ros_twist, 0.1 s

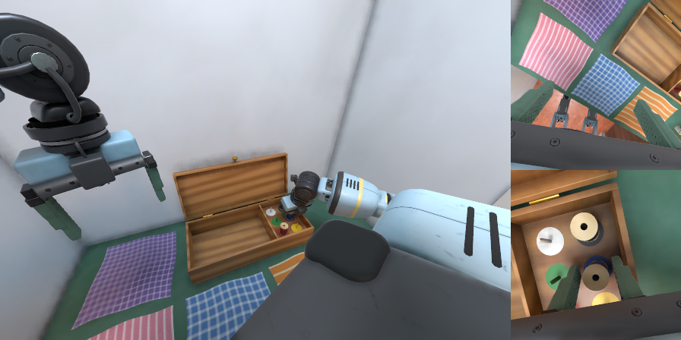R 403 -496 83, 31 -13 -94, -37 -93 0, 44. L 431 -29 406, 0 0 -100, 0 -100 0, 110. Base. Head -42 33. Camera 132 -60 616, 62 -56 -55, -67 -74 0

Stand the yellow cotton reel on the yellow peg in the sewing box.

right_twist: {linear: {x: -0.001, y: 0.000, z: 0.053}, angular: {x: 0.00, y: 0.00, z: 0.00}}
right_gripper: {position: 0.044}
left_twist: {linear: {x: 0.000, y: 0.000, z: 0.000}, angular: {x: 0.00, y: 0.00, z: 0.00}}
left_gripper: {position: 0.110}
cmd_vel: {linear: {x: 0.000, y: 0.000}, angular: {z: 0.00}}
head: {pan: 0.00, tilt: 0.00}
